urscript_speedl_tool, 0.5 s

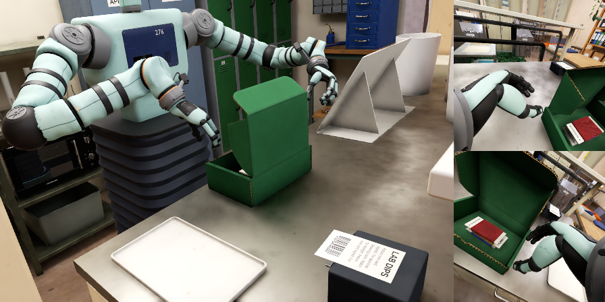R -78 311 802, 20 96 21, 69 1 -73, 50, tips 13 8 105, 18 70 105, 4 73 105. L 222 274 959, -54 62 -57, -74 -2 68, 30, tips 13 -18 105, 18 -61 105, 4 -60 105. Base. Camera 456, -4 39 92, 100 9 0

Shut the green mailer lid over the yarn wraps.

speedl(in_tool([-0.115, 0.124, -0.079, 0.01, 0.69, 0.00]), a=5) # right
rq_move(126) # right
set_thumb([0.000, 0.008, -0.001]) # right
set_index([0.000, -0.008, 0.000]) # right
set_middle([0.000, -0.004, 0.000]) # right
speedl(in_tool([0.001, 0.000, 0.001, 0.00, 0.00, 0.00]), a=5) # left
rq_move(158) # left
set_thumb([0.000, 0.000, 0.000]) # left
set_index([0.000, 0.000, 0.000]) # left
set_middle([0.000, 0.000, 0.000]) # left
set_base([0.000, 0.000, 0.000])
